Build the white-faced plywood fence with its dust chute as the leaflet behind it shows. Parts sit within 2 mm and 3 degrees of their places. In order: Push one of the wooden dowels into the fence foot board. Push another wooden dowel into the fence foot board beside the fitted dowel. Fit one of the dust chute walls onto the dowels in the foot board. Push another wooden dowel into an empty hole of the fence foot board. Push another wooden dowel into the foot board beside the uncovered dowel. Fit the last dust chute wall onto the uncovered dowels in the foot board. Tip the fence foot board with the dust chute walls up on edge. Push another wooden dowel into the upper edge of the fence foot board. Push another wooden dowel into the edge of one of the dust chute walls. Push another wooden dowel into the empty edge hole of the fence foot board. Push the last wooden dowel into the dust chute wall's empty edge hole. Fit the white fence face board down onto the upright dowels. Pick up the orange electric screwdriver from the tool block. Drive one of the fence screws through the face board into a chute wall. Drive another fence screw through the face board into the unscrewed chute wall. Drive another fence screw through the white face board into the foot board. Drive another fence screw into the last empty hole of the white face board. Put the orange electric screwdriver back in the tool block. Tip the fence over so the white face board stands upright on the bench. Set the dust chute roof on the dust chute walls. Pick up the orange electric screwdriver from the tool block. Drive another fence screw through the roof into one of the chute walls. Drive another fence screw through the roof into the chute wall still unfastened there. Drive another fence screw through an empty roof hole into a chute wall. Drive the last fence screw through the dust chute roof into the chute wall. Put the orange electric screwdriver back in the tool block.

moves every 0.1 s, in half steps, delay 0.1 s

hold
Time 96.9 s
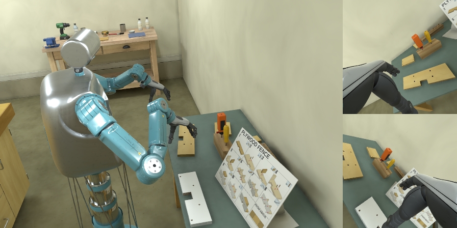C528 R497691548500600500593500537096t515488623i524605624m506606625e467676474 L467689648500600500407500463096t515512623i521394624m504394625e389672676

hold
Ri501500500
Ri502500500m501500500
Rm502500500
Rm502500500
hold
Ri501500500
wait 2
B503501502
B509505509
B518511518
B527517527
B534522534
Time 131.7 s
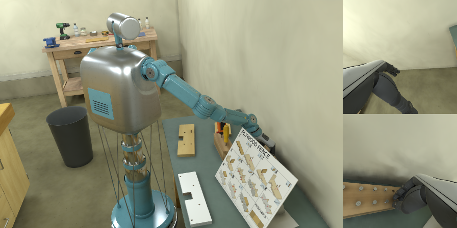C528 R608749581500600500585500447000t516537624i524552626m506552625e526665572 L443689760500600500439500421096t515512623i521394624m504394625e361672743

hold
hold
R500488500
R500476500e506476485
R500468500e508468482
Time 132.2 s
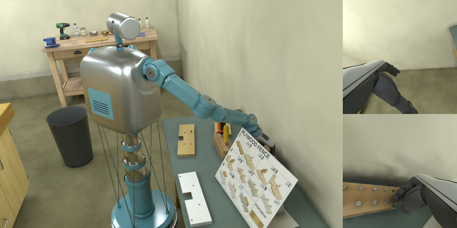C528 R608748581500600500585500447000t516537624i524552626m506552625e526665572 L443689760500600500439500421096t515512623i521394624m504394625e361672743

R497464501500502500500
R487452499
R475446499501504498500
R467456504e514416476
R465472505499504497500e514426487
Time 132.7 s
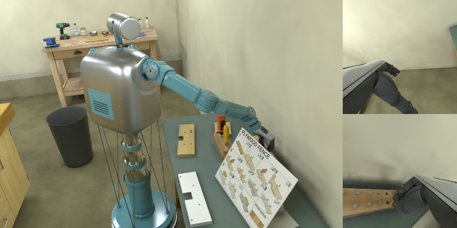C528 R605737580501600500584499445000t516537624i524552626m506552625e528652565 L443689760500600500439500421096t515512623i521394624m504394625e362672743

R464482507e506448490
R462486506500502500500e491478481
R464484502500504500500
R453478501499506497500
R429466507500506496500e420554442
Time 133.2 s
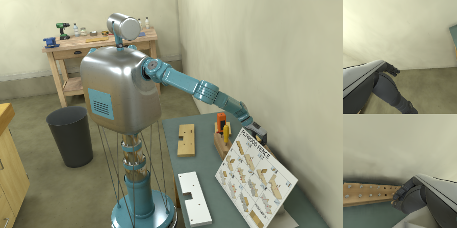C528 R596731582503600500582498443000t516537624i524552626m506552625e527641559 L443689760500600500439500421096t515512623i521394624m504394625e362672744

R406460510499508495500e398572440
R395460513500508493500e395574455
R392466518500506493500e396574472
R391474524499506495500e402570485
R390484530500504496500e411562497
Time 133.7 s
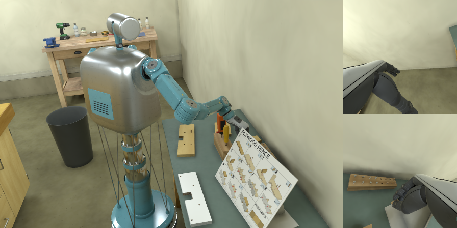C528 R573721585509600499578492438000t516537624i524552626m506552625e502658547 L443689760500600500439500421096t515512623i521394624m504394625e362672743

R392496539499500497500e428546500
R396506548499496497500e451530504
R403516559500492500500e473524507
R412524567502488501500e490528517
R427532578501484503500e506538529
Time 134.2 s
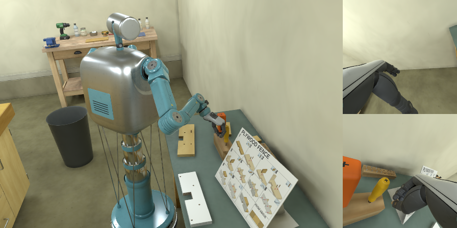C528 R545720596513599499578489439000t516537624i524552626m506552625e486669547 L443689760500600500439500421096t515512623i521394624m504394625e362672743

R441536588500480504500e518548541
R453538596501476505500e522554550
R461540598501472505500e521554556
R468538602500470507500e520552560
R472534604500468507500
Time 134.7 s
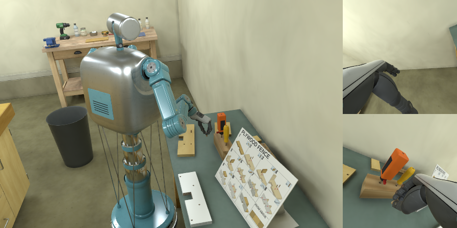C528 R530730620511599501589491455000t516537624i524552626m506552625e490681558 L443689760500600500439500421096t515512623i521394624m504394625e362672744

R472532604500466507500
R466530603499464509500
R458526600499462509500
R447524594500462507500e505530559
R433522586499464506500e496528555
